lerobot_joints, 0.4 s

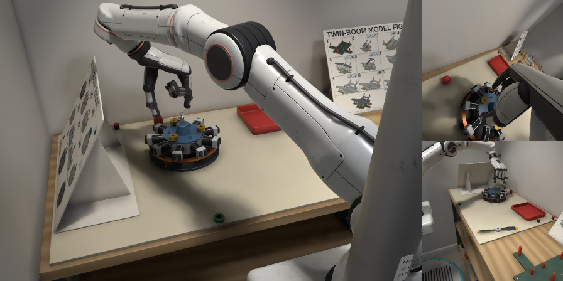R joints -26 57 41 -74 116 60, 748 197 140, -10 -2 -99, 28 -96 0, 52, tips 22 16 177, 22 118 178, 8 62 105, -14 57 93, -31 56 84. Torso joints 508. Base. Camera -248 370 628, 82 -24 -52, -29 -96 -2
{"j1.pos": -26.4, "j2.pos": 56.9, "j3.pos": 40.5, "j4.pos": -73.9, "j5.pos": 116.0, "j6.pos": 60.3, "grip.pos": 38, "thumb_x.pos": 21.7, "thumb_y.pos": 16.4, "thumb_z.pos": 176.8, "index_x.pos": 21.8, "index_y.pos": 118.3, "index_z.pos": 178.0, "middle_x.pos": 8.5, "middle_y.pos": 61.9, "middle_z.pos": 105.4, "ring_x.pos": -13.8, "ring_y.pos": 57.0, "ring_z.pos": 93.4, "little_x.pos": -30.6, "little_y.pos": 55.9, "little_z.pos": 84.5, "t1.pos": 507.9, "forward.pos": 0.0, "left.pos": 0.0, "turn_left.pos": 0.0}

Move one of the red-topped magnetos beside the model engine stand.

{"j1.pos": -26.4, "j2.pos": 56.9, "j3.pos": 40.5, "j4.pos": -73.9, "j5.pos": 116.1, "j6.pos": 60.3, "grip.pos": 22, "thumb_x.pos": 21.7, "thumb_y.pos": 30.4, "thumb_z.pos": 176.8, "index_x.pos": 21.8, "index_y.pos": 98.8, "index_z.pos": 178.1, "middle_x.pos": 8.3, "middle_y.pos": 61.9, "middle_z.pos": 105.4, "ring_x.pos": -13.8, "ring_y.pos": 57.0, "ring_z.pos": 93.4, "little_x.pos": -30.4, "little_y.pos": 55.9, "little_z.pos": 84.6, "t1.pos": 507.9, "forward.pos": 0.0, "left.pos": 0.1, "turn_left.pos": 0.0}
